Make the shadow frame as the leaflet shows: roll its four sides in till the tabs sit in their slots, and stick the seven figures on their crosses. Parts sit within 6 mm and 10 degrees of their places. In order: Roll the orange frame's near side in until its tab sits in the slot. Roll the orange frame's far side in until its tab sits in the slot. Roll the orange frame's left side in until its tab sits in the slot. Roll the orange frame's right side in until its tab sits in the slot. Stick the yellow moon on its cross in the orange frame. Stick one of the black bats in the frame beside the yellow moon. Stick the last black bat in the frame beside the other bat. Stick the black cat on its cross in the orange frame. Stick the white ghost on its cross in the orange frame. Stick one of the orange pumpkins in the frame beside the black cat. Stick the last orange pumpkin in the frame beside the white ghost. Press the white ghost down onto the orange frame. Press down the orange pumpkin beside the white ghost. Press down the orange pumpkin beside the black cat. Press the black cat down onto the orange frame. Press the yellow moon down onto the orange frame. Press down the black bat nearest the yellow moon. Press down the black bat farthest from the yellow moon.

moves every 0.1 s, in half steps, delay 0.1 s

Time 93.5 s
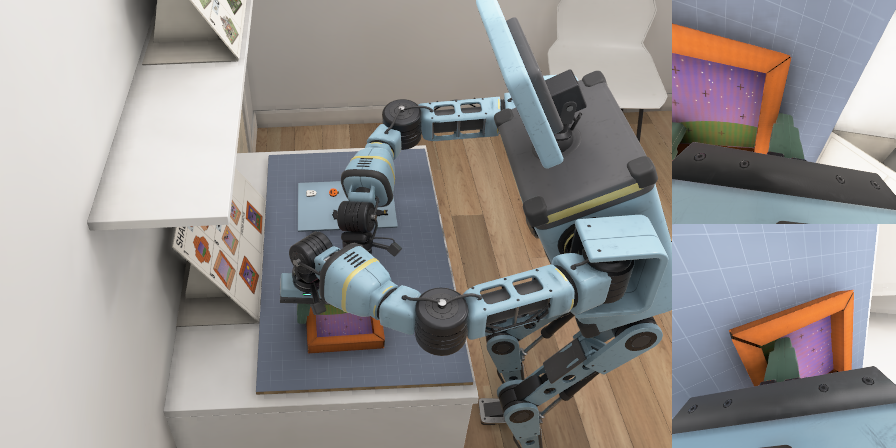C544 R508812508503588453505453412000e536753604 L474809498486599499401486495000e543751451

R500448506 L514442492502486499500
R502438536507500501500 L552450479503464497500
R502450575513502501500e505450550 L581466467505442496500e528482426
R500474606520502501500e509456570 L596478461505432496500e537486420
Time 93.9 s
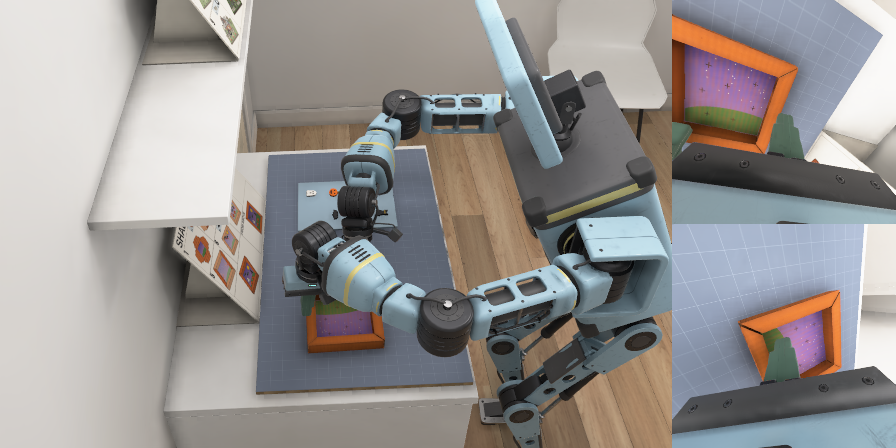C544 R508801516502590457505457410000e537744610 L483799493488599498405488470000e546747441

R499494626524500501500e515468578 L599480462506432493500e542490422
R501504636524500501500e520476580 L600482464506430493500e542494429
R502506637524500501500e524476581 L600480464506430493500
R502506637524500501500 L602480463506430493500
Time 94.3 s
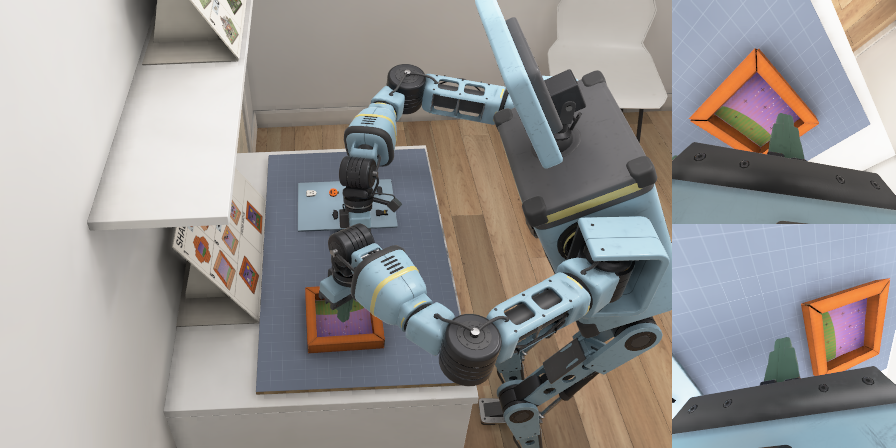C544 R509801544501596473505473404000e541738627 L504794485492600497432492427000e555745425

R501506636526502500500 L601480461506430493500
R501504636526502500500 L599480462506430493500
R500502632524500501500e534486562 L596480465506432493500
R500504617522500500500e532486552 L585484470504440494500
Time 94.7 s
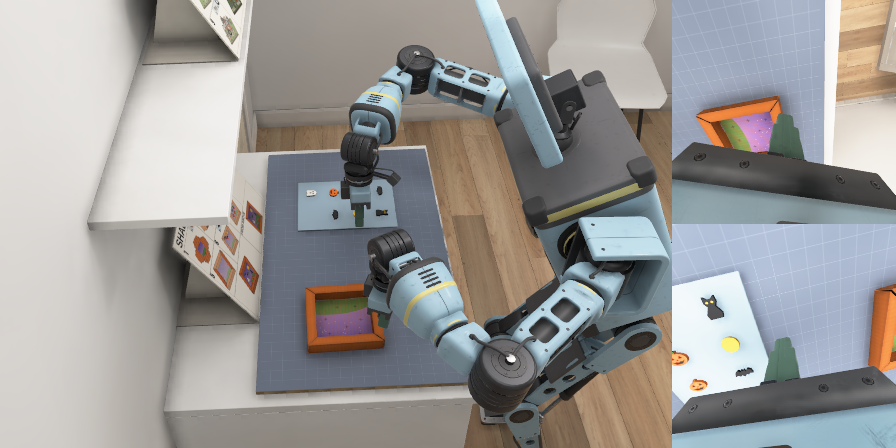C544 R509801572500600490504490401000e548735642 L525789477497600498476498403000e567744412

R502504594519500499500e527488541 L569488474504452494500
R501502560513500499500 L543490484503468497500
R499502530506500500500 L522496491501484497500
R498500512 L507500497
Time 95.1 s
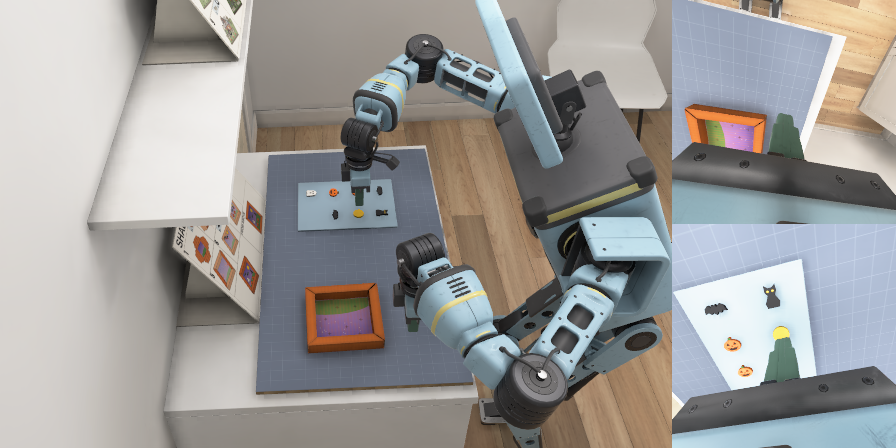C544 R510801587500600499504499400000e553734649 L535787473499600500501500400000e574743406

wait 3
R500502500 L500500500
hold
L503498501
hold
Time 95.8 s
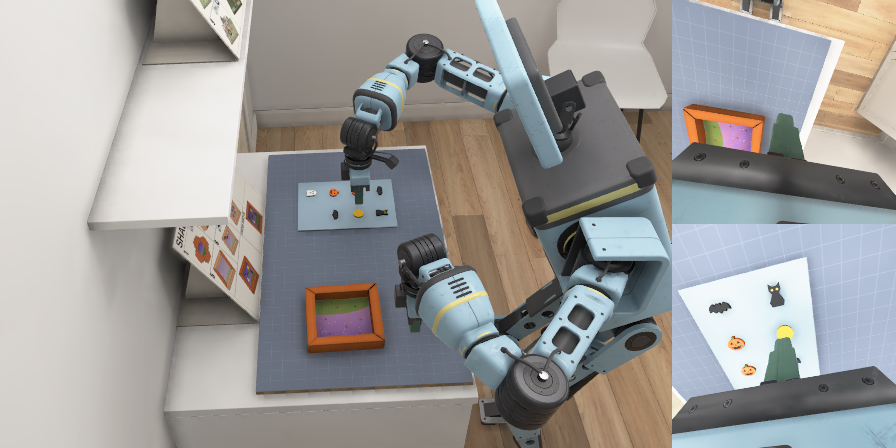C544 R510802587500600500504500400000e553734649 L536787473500600500501500400000e574743406

L503498501
hold
hold
R500510500500500500540
R499520498500500500540
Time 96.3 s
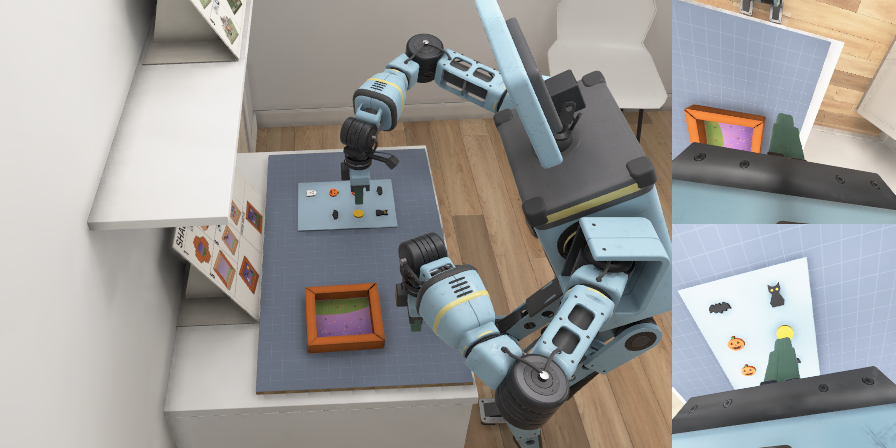C544 R510802587500600500504500400000e553734649 L536786473500600500501500400000e574743406

R499526498500500500540
R500526500500500500531
R500526500
R500524500
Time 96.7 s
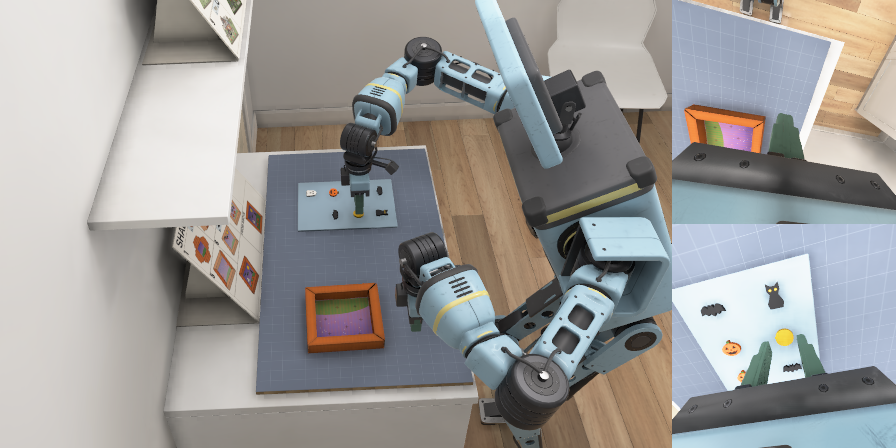C544 R510807587500600500504500400045e552737648 L536786473500600500501500400000e574743406

R500526500
R500526500
R500518500
hold
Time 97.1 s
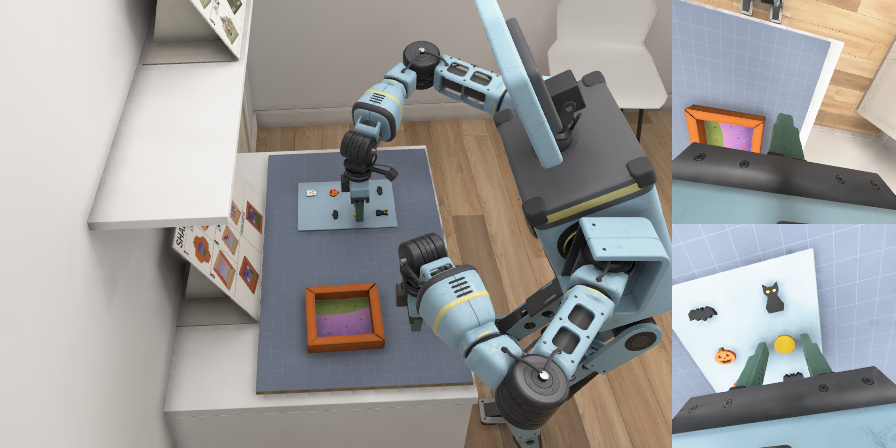C544 R510812587500600500504500400045e552739648 L536786473500600500501500400000e574743406

hold
hold
R500502500
R500498500
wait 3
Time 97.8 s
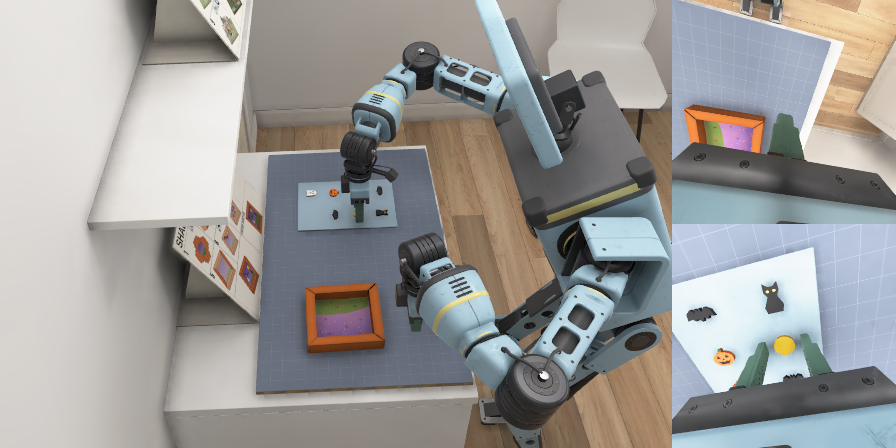C544 R510812587500600500504500400045e552739648 L536786473500600500501500400000e574743406

hold
hold
R500498500
hold
R500498500
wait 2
R500500500500500500477
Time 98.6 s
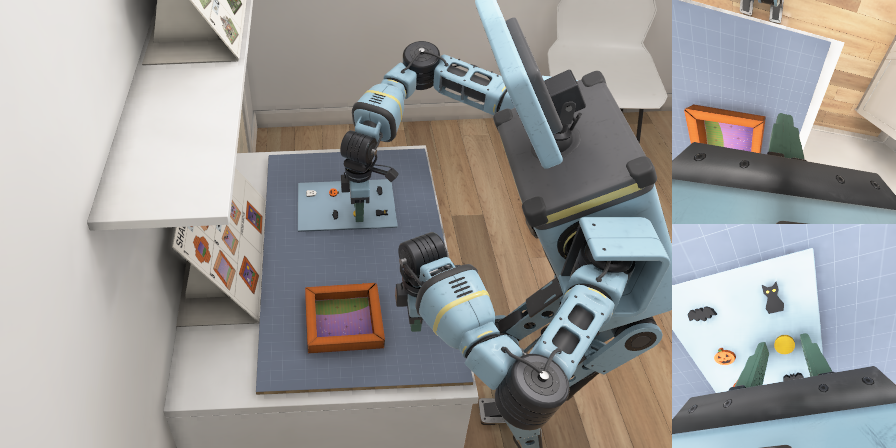C544 R510811587500600500504500400045e552739648 L536786473500600500501500400000e574743406

hold
hold
hold
R500496500
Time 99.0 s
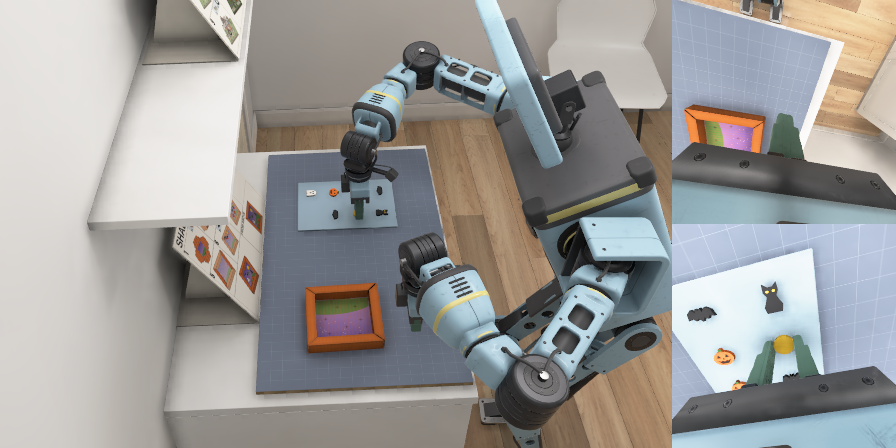C544 R510811587500600500504500400027e552739648 L536786473500600500501500400000e574743406

R500472500
R500448494500504500500
R491454467500526500500e487470473
R479472433500550500500
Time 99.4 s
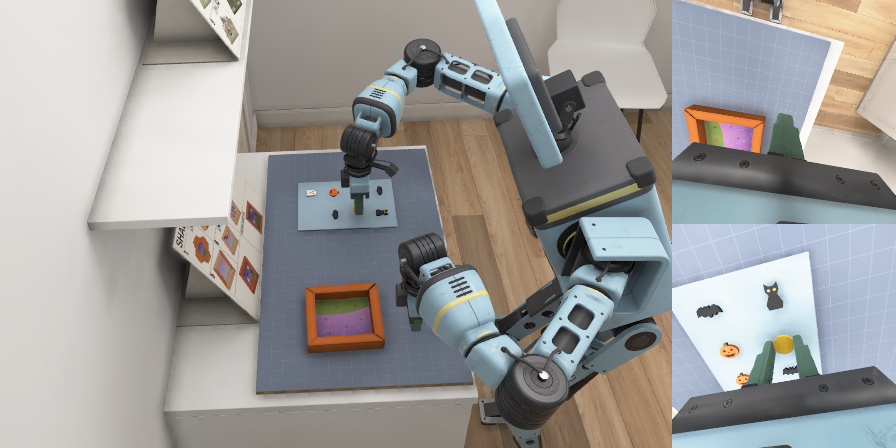C544 R509804586500600499500499400027e551735646 L536786473500600500501500400000e574743406

R467484403502572499500
R461486384500588500500
R460490376498594501500
R458494377499594503500
